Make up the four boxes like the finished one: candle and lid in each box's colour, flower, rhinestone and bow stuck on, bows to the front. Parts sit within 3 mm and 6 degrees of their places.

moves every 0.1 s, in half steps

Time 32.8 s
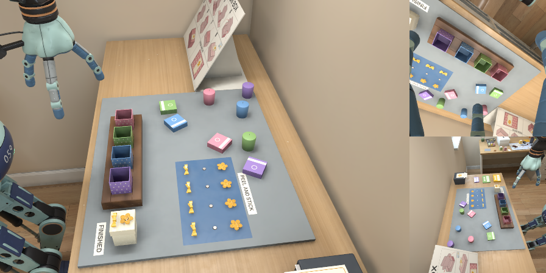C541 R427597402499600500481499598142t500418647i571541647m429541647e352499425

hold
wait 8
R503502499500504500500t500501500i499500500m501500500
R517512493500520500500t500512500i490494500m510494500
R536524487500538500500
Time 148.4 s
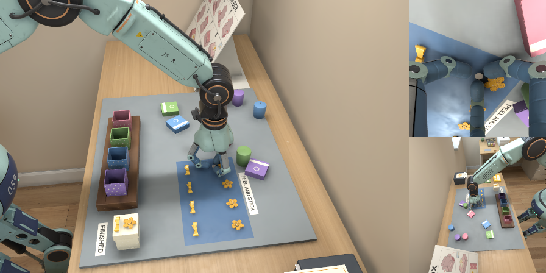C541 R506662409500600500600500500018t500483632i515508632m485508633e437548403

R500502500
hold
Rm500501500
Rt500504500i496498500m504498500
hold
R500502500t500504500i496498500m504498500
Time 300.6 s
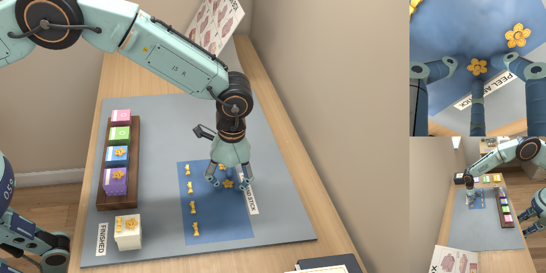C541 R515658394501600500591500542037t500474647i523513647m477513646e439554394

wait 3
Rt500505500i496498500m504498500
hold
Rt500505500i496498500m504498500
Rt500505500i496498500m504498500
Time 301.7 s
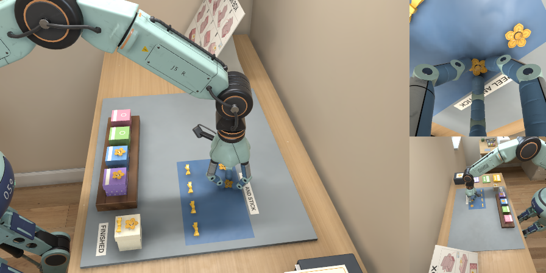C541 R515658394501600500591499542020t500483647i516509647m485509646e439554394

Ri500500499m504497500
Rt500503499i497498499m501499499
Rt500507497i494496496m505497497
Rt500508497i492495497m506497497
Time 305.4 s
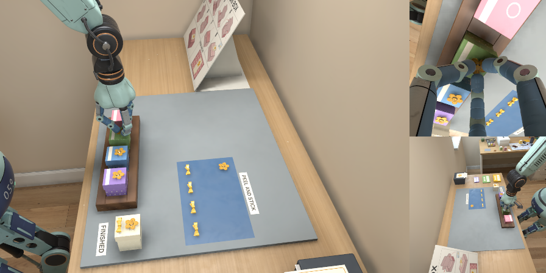C541 R447642423500600501600500510011t500488645i513507646m487507646e397510405

R500500500
hold
hold
hold
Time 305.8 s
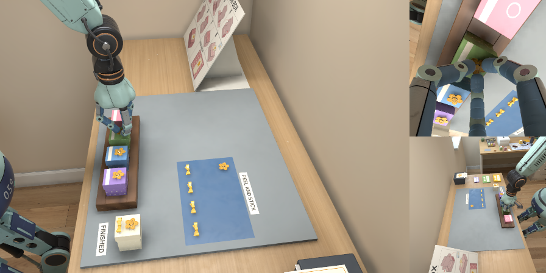C541 R447642423500600501600500510011t500488645i513507646m487506646e397510405

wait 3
Rt500500499i497499498m502499498
Rt500493501i504502500m496503500
Rt500487502i509505501m491506501
Rt500486502i510506501m490507501
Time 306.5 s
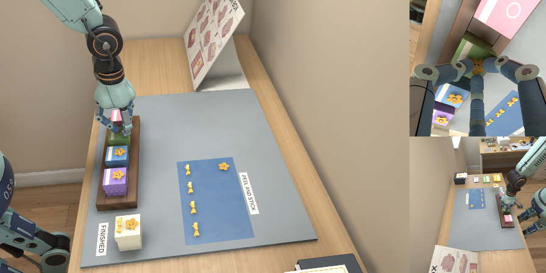C541 R447642423500600501600500510019t500483645i515509646m485508645e397510405

Rt500489501i508505501m492505501
Rt500496500
hold
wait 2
R500498500
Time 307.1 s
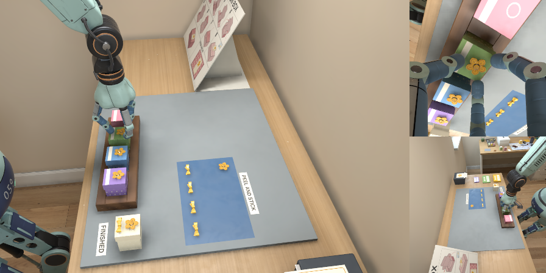C541 R447642423500600501600500510038t500473647i523513647m477513646e397510405

R506484500
R516466497
R539464490
R568476485
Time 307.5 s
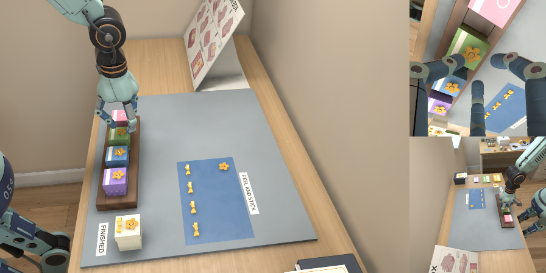C541 R451636422500600501600500510038t500473647i523513647m477513646e396509404

R599496480498498499500
R622514475
R631528472498498499500
R633538472
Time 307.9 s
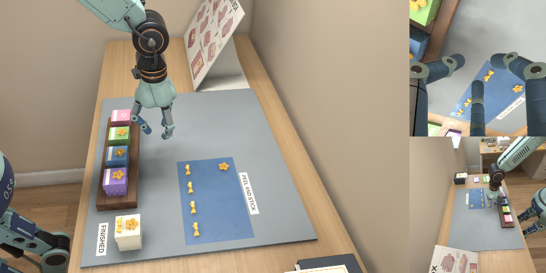C541 R475638417499600500599501511038t500473647i523513647m477513646e411519404

R629540473
R629542473499498497500
R623546473
R611548475501498498500
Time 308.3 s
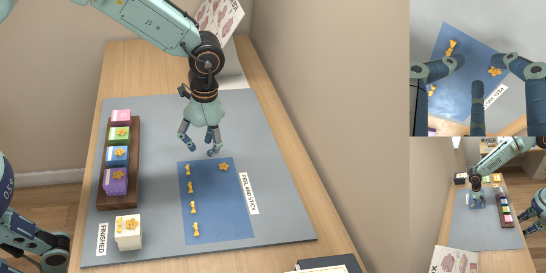C541 R503647411499600499599501512038t500473647i523513647m477513646e430539402

R572540486
R532528494
R509514499
hold
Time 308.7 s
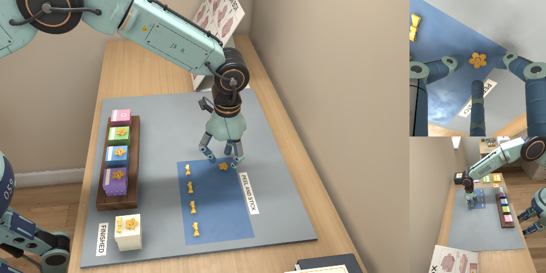C541 R513653409499600500599501513038t500473647i523513647m477513646e437550401

hold
hold
R499502502
R499506502499498497500
R500508500
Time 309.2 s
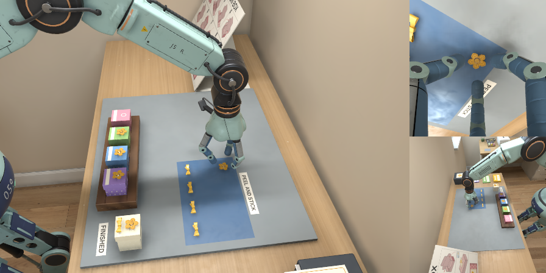C541 R513654409500600500599500514038t500473647i523513647m477513646e437550402

R500508500
R500510500
R500510500
R500510500
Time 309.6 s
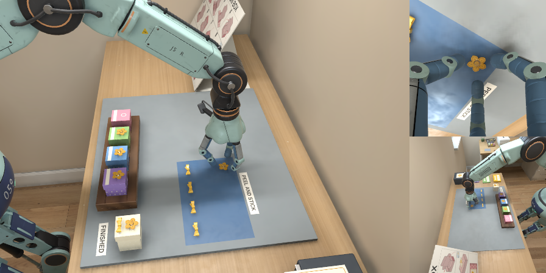C541 R513656409501600499599499514038t500473647i523513647m477513646e437551402

R500510500
R500510500
R500510500
R500510500
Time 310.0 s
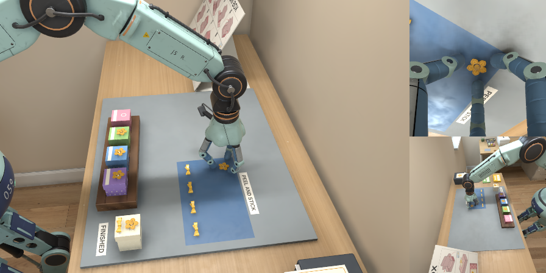C541 R513657409501600499599499514038t500473647i523513647m477513646e438552402

R500510500
R500500500
hold
hold
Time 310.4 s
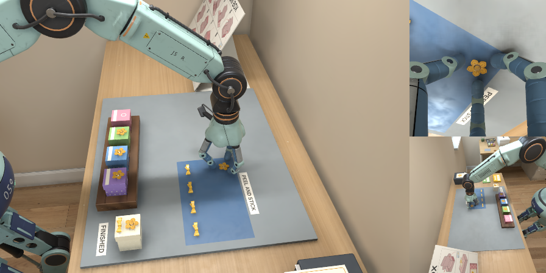C541 R513658409501600499599499514038t500473646i523514647m477513646e438552402

hold
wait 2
Rt500505500i496497500m504498500
hold
Ri496497500
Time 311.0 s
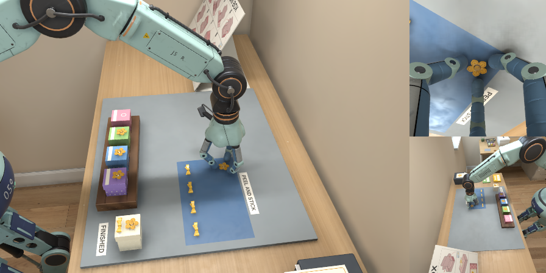C541 R513658409501600499599499514030t500477646i520511647m480512646e438552402

Rt500505500i495498500m504498500
Rt500505500i496498500m504498500
Ri495498500m504498500
Rt500505500i496497500m504498500
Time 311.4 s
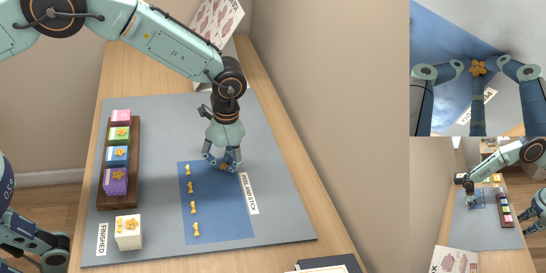C541 R513658409501600499599499514021t500482646i516509647m484510646e438552402

Rt500505500i496497500m504498500
Rt500499500i499500500m504498500
Rt500502499i496498498m503498499
Rt500505497i492496495m506496496
Ri493496496
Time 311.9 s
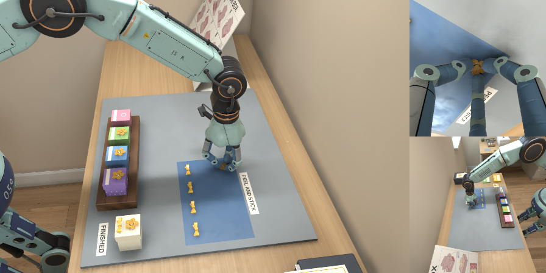C541 R513658409501600499599499514013t500486645i512508645m487508646e438552402

Rt500505498i494496497m505496497
hold
Rm505497498
hold
hold
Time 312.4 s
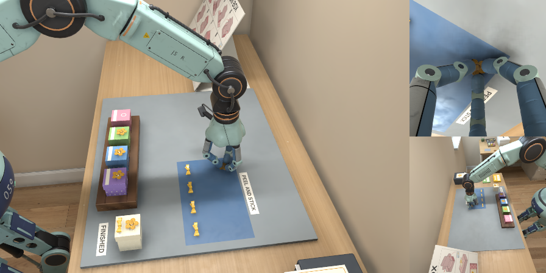C541 R513658409501600499599499514012t500488645i512507645m487508646e438552402

R495492503
R483480507
R453466522
R420460539500502500500
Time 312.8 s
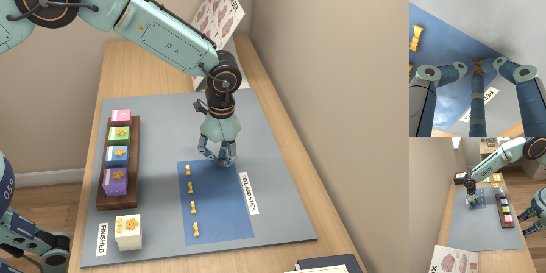C541 R510655410501600499599499514011t500488645i512507645m487507646e434546403

R400460549
R387462556501502503500
R382464558501502503500
R383464556
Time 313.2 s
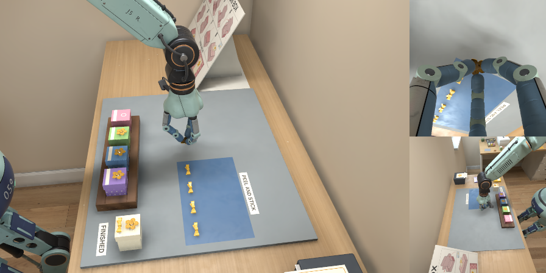C541 R485646423501600500599499512011t500488645i512507645m487507646e419527408

R383464556499502502500
R382464558
R385466557501502503500
R387468556501502503500
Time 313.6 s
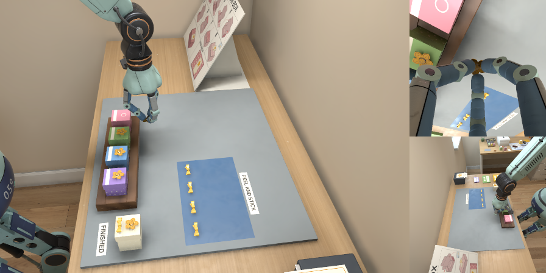C541 R459638435501600499599499511011t500488645i512507645m487507646e402514411

R412482543
R439498531
R472508516
R489510507
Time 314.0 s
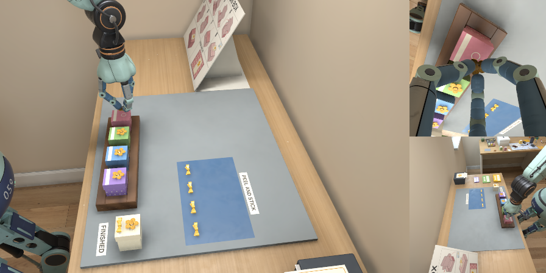C541 R445637442501600499599499510011t500488645i512507645m487507646e395510412

R497506501
hold
hold
R500500500500502500500
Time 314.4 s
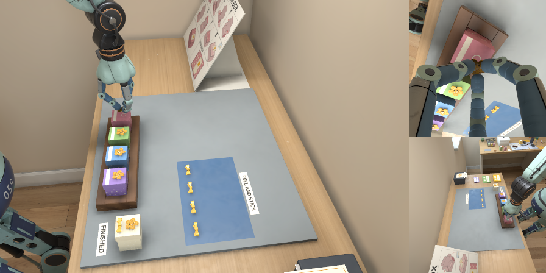C541 R445637442500600500599500510011t500488645i512507645m487507646e395510412

hold
hold
R500502500
R499504502500496500500
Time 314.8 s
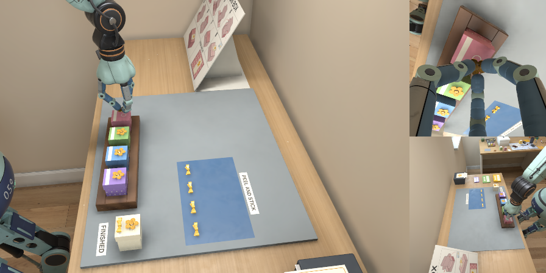C541 R445637442501600500600499509011t500488645i512507645m487507646e395510412

R499508502501494503500
R500510500
R500510500
R500510500
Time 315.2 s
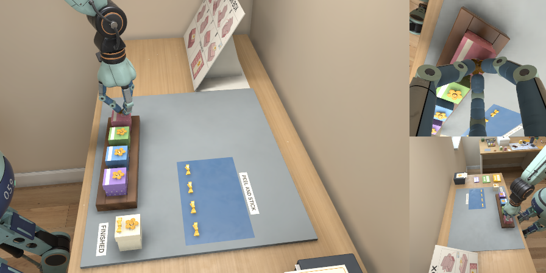C541 R445640442499600500599501512011t500488645i512507645m487507646e396511413

R500510500
R500510500
R500510500
R500510500
